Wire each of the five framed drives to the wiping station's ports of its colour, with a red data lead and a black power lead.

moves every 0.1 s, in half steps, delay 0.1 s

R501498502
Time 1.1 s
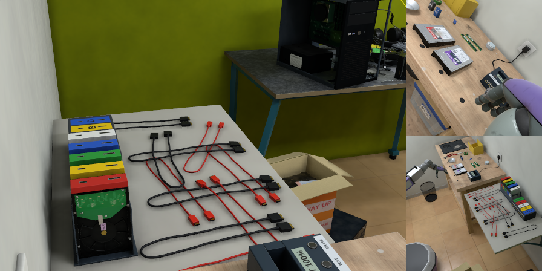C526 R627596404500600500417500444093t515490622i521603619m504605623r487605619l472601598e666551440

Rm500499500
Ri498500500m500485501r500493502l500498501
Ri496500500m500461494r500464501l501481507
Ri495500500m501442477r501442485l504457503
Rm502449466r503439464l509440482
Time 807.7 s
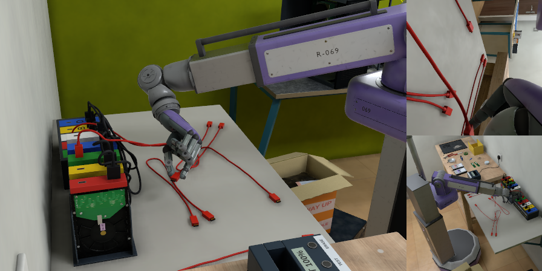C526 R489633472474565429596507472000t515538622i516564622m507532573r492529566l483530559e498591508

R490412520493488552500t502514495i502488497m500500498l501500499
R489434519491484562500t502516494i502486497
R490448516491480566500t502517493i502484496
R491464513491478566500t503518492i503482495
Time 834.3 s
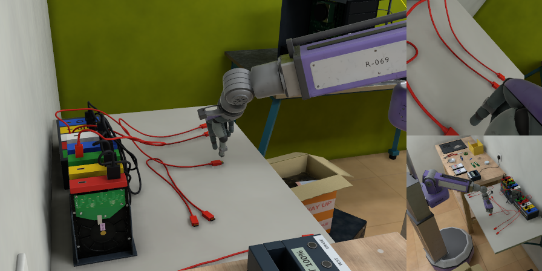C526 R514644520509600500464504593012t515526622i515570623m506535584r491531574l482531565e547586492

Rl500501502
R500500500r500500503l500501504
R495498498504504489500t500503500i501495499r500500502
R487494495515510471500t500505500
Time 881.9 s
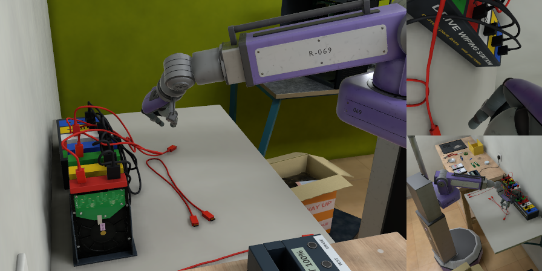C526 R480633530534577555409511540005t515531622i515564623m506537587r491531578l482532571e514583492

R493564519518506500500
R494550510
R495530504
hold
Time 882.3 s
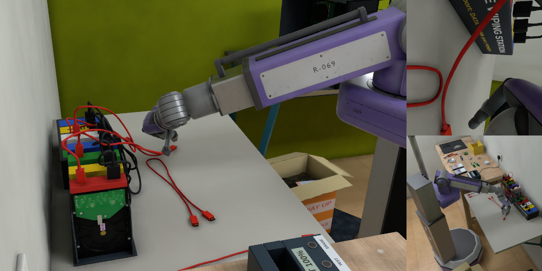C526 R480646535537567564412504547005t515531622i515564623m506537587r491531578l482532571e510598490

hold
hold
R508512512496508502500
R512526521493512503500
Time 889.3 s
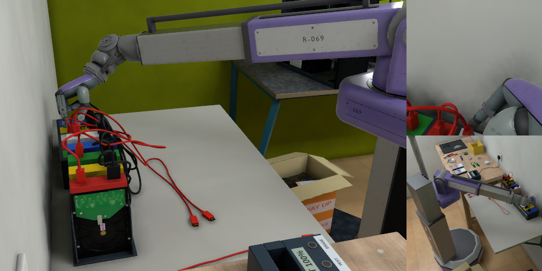C526 R421628519506584446404489472000t515538622i516563622m507532571r492529564l483531557e466586547

R501502502490498498500
R501504502484498494500
R501506502483496492500
R500502500487498495500
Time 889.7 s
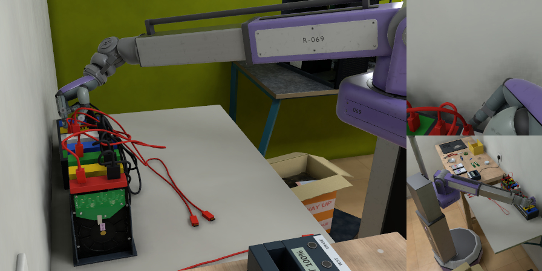C526 R421629519508581442404490472000t515538622i516563622m507533571r492529564l483531557e465588549

R500500500
R502498499497500499500
hold
hold
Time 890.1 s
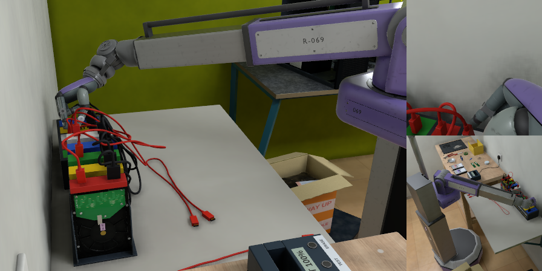C526 R421629519511577437404490472000t514538622i516563622m507533571r492529564l483531557e464590551

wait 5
R501498497502498499500
R501498497503498496500
R502500499
R502504499
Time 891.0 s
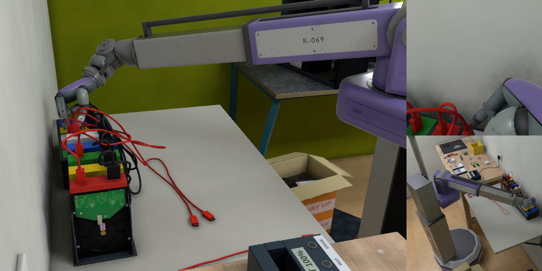C526 R421629519512578438405492471000t514538622i516563622m507533571r492529564l483531557e463590550

R503506501
R500506500503500501500
R500504504511502504500
R500504504520502506500t502512496i501490498
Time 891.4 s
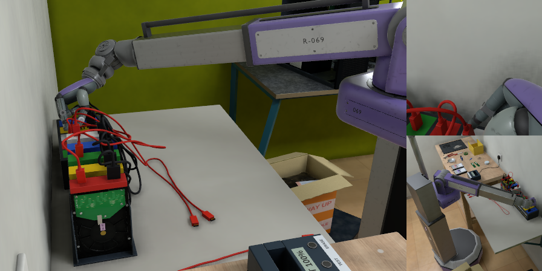C526 R421630519513578439405492471000t515538622i516563622m507533571r492529564l483531557e463590550

R501502502526502508500t501514495i501488497
R501500497528502509500t502516494i502486497m500500499
R502500495528502509500t502517493i502484496
R504500494527502510500t502518492i503482495
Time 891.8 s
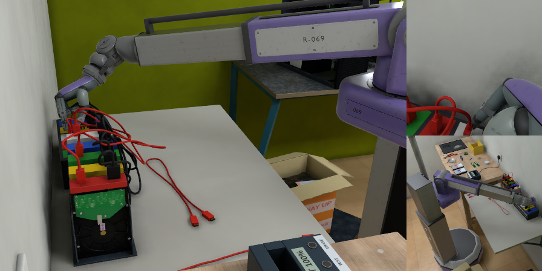C526 R421630520508587451405492471000t515539622i516563622m507533571r492529564l483531557e465586546

R504502494519502507500t502520491i502481494
R503504496
hold
hold
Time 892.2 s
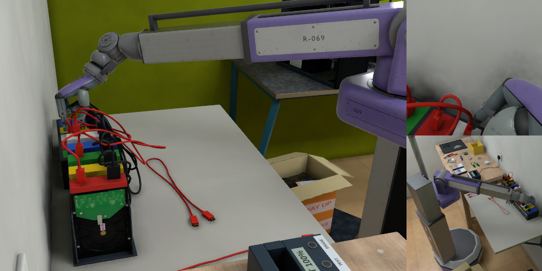C526 R421630519504592461405492471000t516539622i516563622m507533570r492529564l483531557e468583541

R500504500501496497500
R500502500502492495500t502520491i503480494
R498502501504490494500
R498504501504490494500
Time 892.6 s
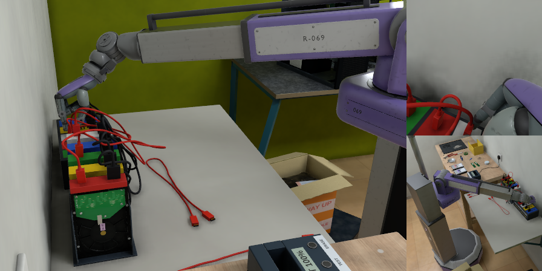C526 R421630519506592462405493469000t516539622i516563622m507533570r492529564l483531557e466583541

R497504499503492492500
R497504499503494492500
R499504498502498495500
R500506500501502497500
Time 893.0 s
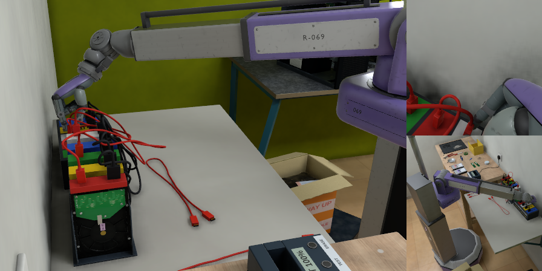C526 R420630519512593464407498464000t516539622i516563622m507533570r492529564l483531557e462582542

R502506499
hold
hold
hold
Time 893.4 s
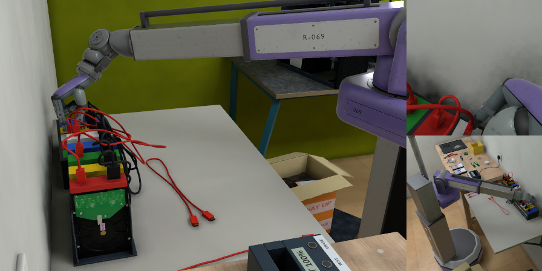C526 R420630519513592464406499465000t516539622i516563622m507533570r492529564l483531557e462582542

Rt504530484i506469488m500500501
R502504499t506538476i508460481
Rt506538475
Ri508459480m500500499
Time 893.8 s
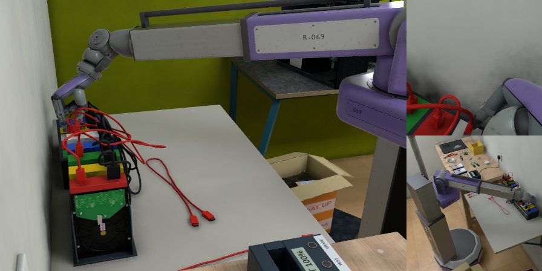C526 R420630519513592464406499465000t516540622i516563622m507533571r492529564l483531557e462582542

R503506501
hold
Rt505536477i508457479
R500506500
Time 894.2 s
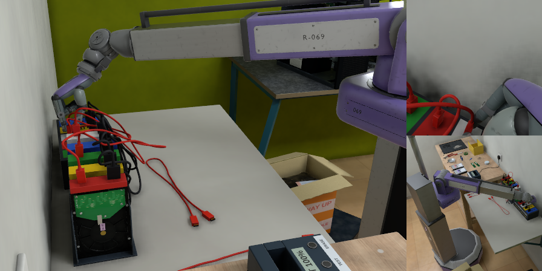C526 R420630519512592464406499465000t516542621i516565623m507533570r492529564l483531557e462582542

R499506498
hold
R501508497
R504508498
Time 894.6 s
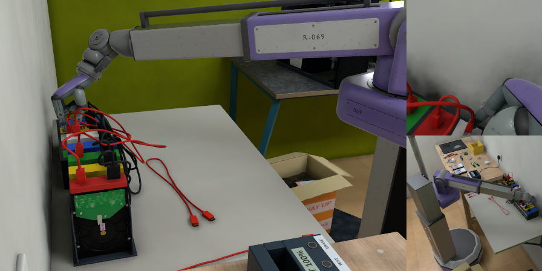C526 R420630519513592464406499465000t516541621i516564623m507533570r492529564l483531557e462582542

R502508499
hold
hold
hold
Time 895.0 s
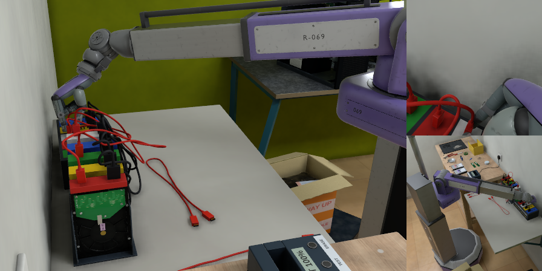C526 R420630519512592464406499465000t516542621i516565623m507533570r492529564l483531557e462582542

R502504499t504535478
R502502499
R501502497
R503502496
hold
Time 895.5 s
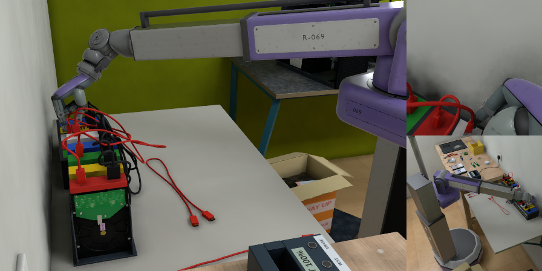C526 R420630519513592464406499465000t516541621i516564623m507533570r492529564l483531557e462582541

R504504498
R502506499
hold
R503508501
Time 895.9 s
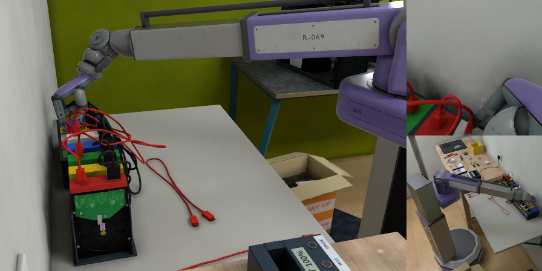C526 R420630519513592464406499465000t515542621i516565623m507533570r492529564l483531557e462582541

hold
R501510502
hold
R501508502502500499500
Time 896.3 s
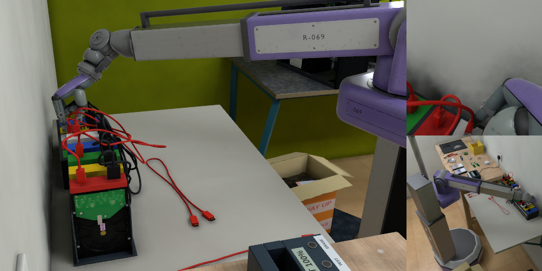C526 R421630519512592464406499465000t515542621i516565623m507533570r492529564l483531557e462582542

hold
R502508499
Rt506534479
hold
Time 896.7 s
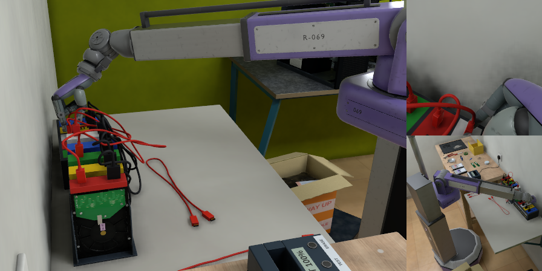C526 R420630519512593464406499465000t515542621i516565623m507533570r492529564l483531557e462582542

hold
hold
R502508499500500500500
R504508498501502502500
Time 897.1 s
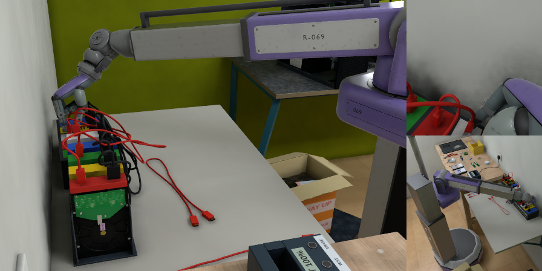C526 R420631519512593464406499465000t516541621i516564623m507533570r492529564l483531557e462582542

R506508499500502504500
R506510499500502504500
R504510500499502503500
hold
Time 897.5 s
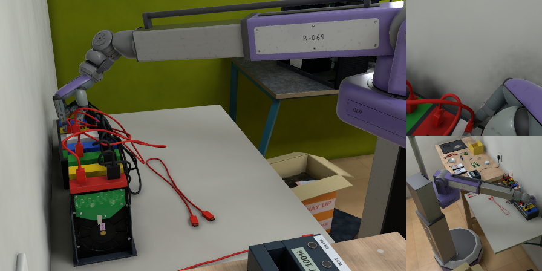C526 R421631519509593464406496466000t517542621i516565623m507533570r492529564l483531557e464582541

hold
R502510499
hold
hold
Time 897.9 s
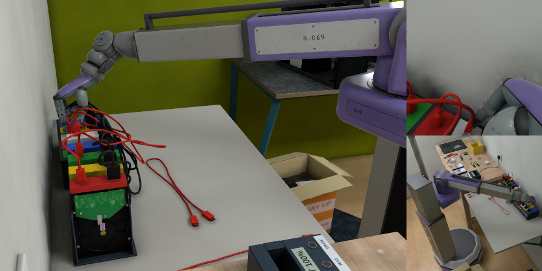C526 R421631519508593463406495467000t517542621i516565623m507533570r492529564l483531557e464583542

R504512500
R504514500
R502514499
R499514498
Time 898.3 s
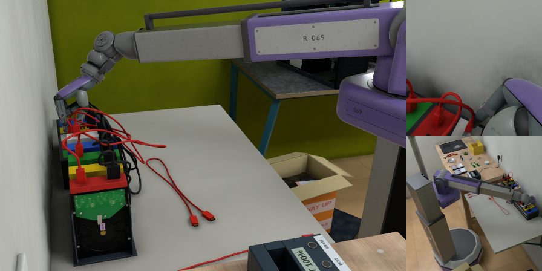C526 R421631520508593463406495467000t517542621i516565623m507533570r492529564l483531557e465583542

R499516498
Rt503534480
R504516498
R506518499
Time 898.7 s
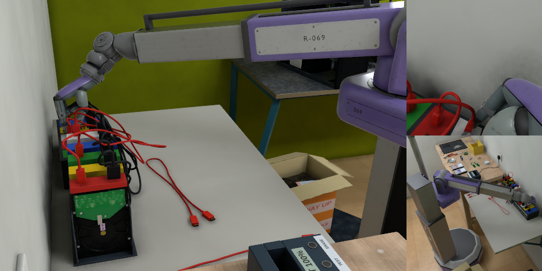C526 R421631520508593463406495467000t517542621i516565623m507533570r492529564l483531557e464583542

Rt504536476i508458479
R505518497
R503520496
R501520497
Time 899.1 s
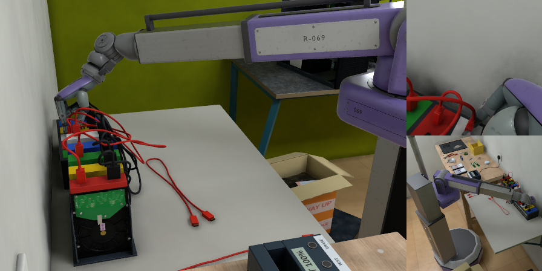C526 R421632520508593463406495467000t517543620i516566623m507533570r492529564l483531557e465584542

hold
hold
Rt503533478
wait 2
R500514496t504536474i510451475
R501512497t504537473i510450474
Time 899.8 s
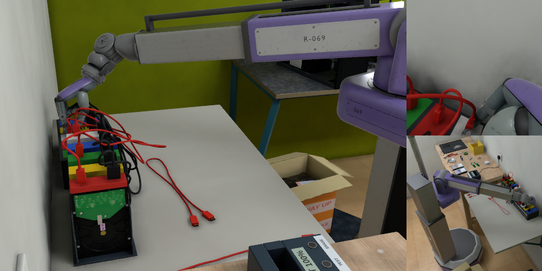C526 R421632520508593463406495467000t518544620i515567623m507533570r492529564l483531557e465584542

Ri510450473
R501514497
R500518496
R500520496
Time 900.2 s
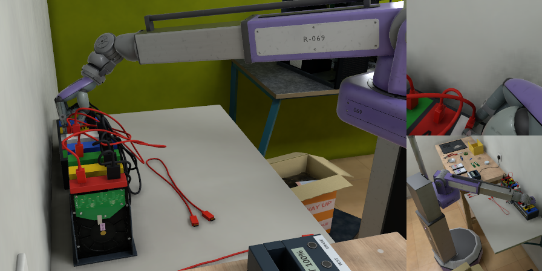C526 R421632520509593463406495467000t518545619i515567623m507533570r492529564l483531557e465584542

R500522496
R502522495
R502518495
R500514496
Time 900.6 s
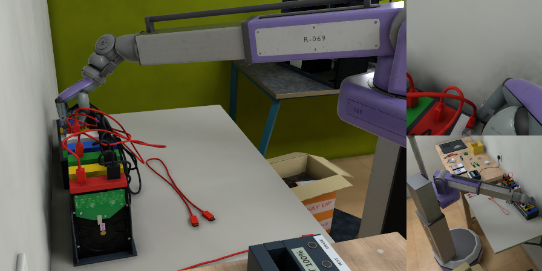C526 R421633520508593463406495467000t518545619i515568623m507533570r492529564l483531557e465585542

hold
hold
R500510496t504535475i510450475
R500504496t504534476i510451476
R501500497t503533477i509452477
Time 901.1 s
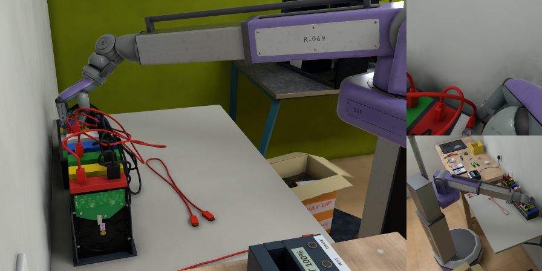C526 R421633520508593463406495467000t518545619i515568623m507533570r492529564l483531557e465585542

R501498497
R502496499t504533478i510453478
R502496499
R502496499t503530481i508456481
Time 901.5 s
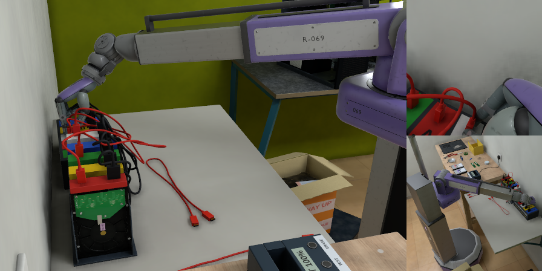C526 R421632520509593463406496467000t518545619i515568623m507533570r492529564l483531557e465584542

Rt502523487i507464487m500499499r500500498l500500499
Rt500516493i504473493r500500497
Rt501518491i505471491r500500498
Rt502522488i506467489l501500501
Rt502527485i506464487
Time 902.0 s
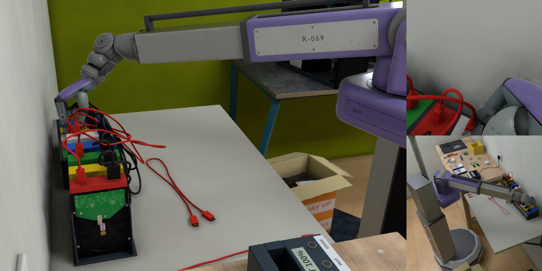C526 R421632520509593463406496467000t517543620i516567623m507532569r492529563l483531555e465584542

Rt503531480i507458482r499500500
R504496500t504534477i509455479
R504494498
Rt504533478
hold
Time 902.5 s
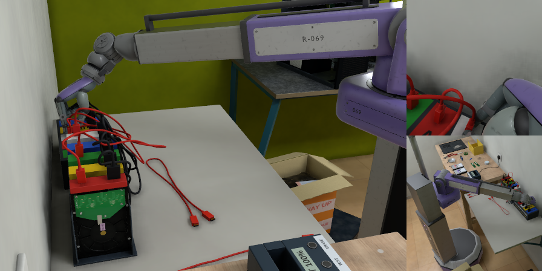C526 R421632520509593464406496467000t517544620i515567623m507532569r492529563l483531556e465584541

hold
R502498499t502518491i504475494
R499500498t500500499i500501500l501500500
Rt500499500l501500500
R498500496l500500501
Ri500501500l500500501
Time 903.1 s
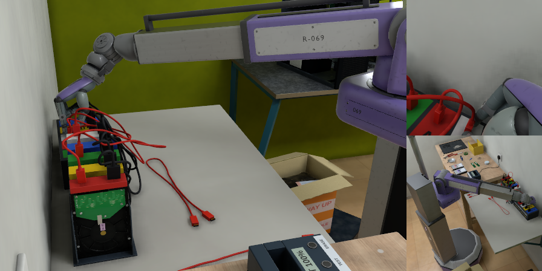C526 R421632520509593463406496467000t517542621i515568623m507532569r492529563l483530556e465584541

R496498497t500500499i500501500l500500501
R497494499t500496499i500505500m500500501r500500501
R498486501t499488500i500506500m500501506r500500503l500500502
R499474503t498484501i500504500m500500509r500501509l500501508
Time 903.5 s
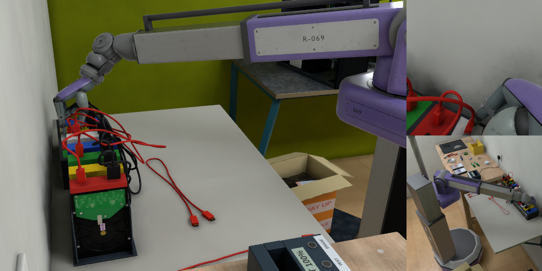C526 R420632519509593463406496467000t517538621i515570623m507532569r492529564l482530556e464584541

R499462507t498488501i500500499m499502511l501500509
R499448512t499495501i500498500m499502506l500501509
R498438514i500497500m500501504r500501503l500502505
R499454512t500501500i500497500m500501504r500501503l500502504
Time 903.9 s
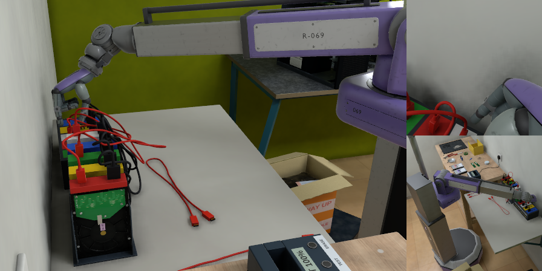C526 R420627520509593463406496467013t515525621i515573623m507533580r492529572l482531564e464578542

Rt500501500i500497500m500501504r500501503
R503496501r499501503
Rm500501502l500500502
Rm500501502
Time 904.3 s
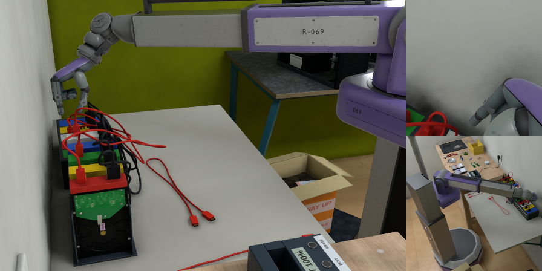C526 R420620522509593464406496467012t515526622i515570623m506535584r492531577l482532568e463573544

R505488502t500503500i500495499m500502502l500500502
R511472506t500504500
R526462517t500504500
R541466527t500509497i501491498m500499499r500500499l501500500
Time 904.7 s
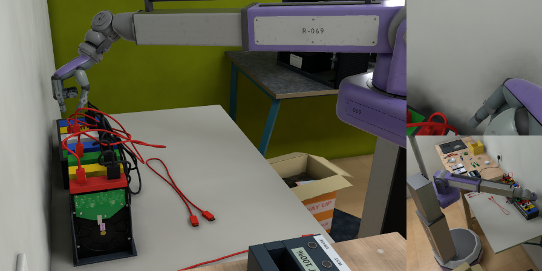C526 R421618523509593463406496467008t515528622i515565622m506536586r491531578l482532570e464571544

R551476533t499500500i500505501m499500500r501500500l501500501
R554484534t500500501i500503501
R541490527m500500501
R522496514500500500500t501509497i501491498m501500500r500500499l500500499
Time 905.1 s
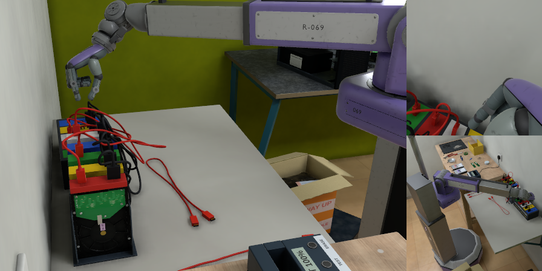C526 R429613529509593463406496467005t515531621i516566623m506536586r492531578l482532570e473567549

Rt503526489i504473492m501498496r500499496l501500497
Rt500498500i499500500m500501500r499500499l500501500
Rm500501501
hold
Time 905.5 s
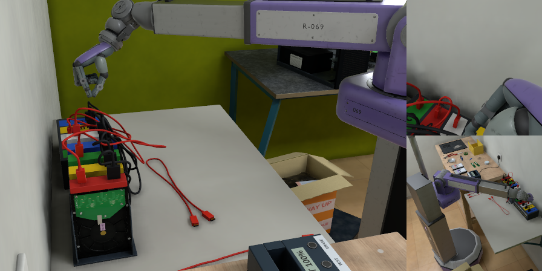C526 R432612531509593463406496467000t516543618i517553620m507536585r492531577l482532569e475567550

Ri499505501m500500501
B505494500
R502498499 B513484500
B521474500
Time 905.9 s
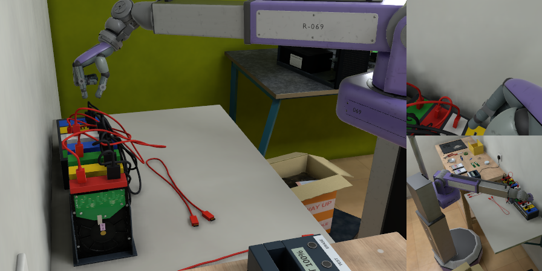C526 R432612531509593463406496467005t515531622i515564623m506537587r491532578l482533570e474567551

B522472500
B516479500
hold
hold
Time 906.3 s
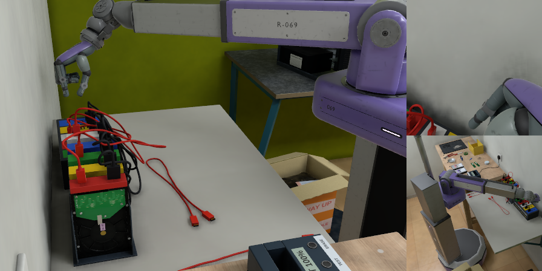C526 R418613535509593463406496467005t515531622i515565623m506537587r491532578l482533570e462566554

hold
hold
hold
hold
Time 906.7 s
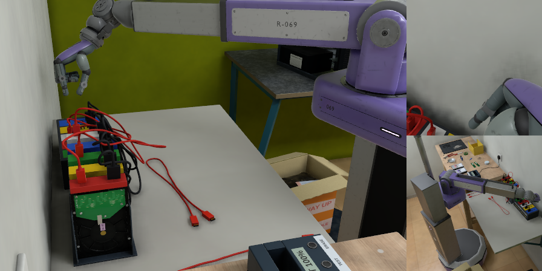C526 R419612534509593464406496467005t515531622i515565623m506537587r491532578l482533570e462566554

hold
R509474482501512497500
R517452466502526495500
R532442450504544489500
